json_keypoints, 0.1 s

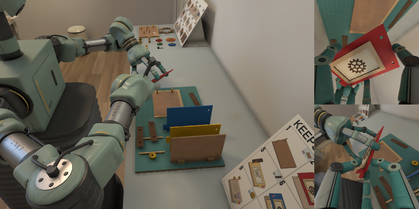R 435 0 192, 16 86 -49, 50 -50 -71, 26, tips 0 -22 146, 17 11 146, -17 11 146. L 469 85 162, 49 -54 -69, 69 72 -6, 130, tips 0 74 148, 64 -36 147, -63 -36 147. Base. Camera 442 -667 626, 4 79 -62, 100 -7 -2
{"right": {"points": [415.6, -103.1, 251.6, 423.3, 11.0, 208.6, 446.2, -11.9, 176.3], "thumb": [0.0, -22.0, 146.3], "index": [17.1, 10.6, 146.3], "middle": [-17.4, 10.7, 146.5]}, "left": {"points": [409.9, 149.5, 244.4, 520.8, 138.9, 157.1, 416.5, 31.3, 166.7], "thumb": [0.0, 73.6, 147.6], "index": [63.7, -35.5, 147.3], "middle": [-63.4, -35.6, 147.3]}, "base": [0.0, 0.0, 0.000]}

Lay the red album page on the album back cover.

{"right": {"points": [415.2, -106.4, 253.5, 422.6, 7.9, 210.8, 446.0, -15.5, 177.8], "thumb": [0.0, -21.6, 146.2], "index": [18.6, 10.8, 146.6], "middle": [-18.1, 11.0, 146.5]}, "left": {"points": [409.9, 149.5, 244.6, 515.6, 133.6, 157.8, 421.8, 36.7, 166.5], "thumb": [0.0, 66.1, 149.1], "index": [50.7, -31.2, 150.2], "middle": [-50.5, -30.4, 150.2]}, "base": [0.1, -0.1, 0.000]}
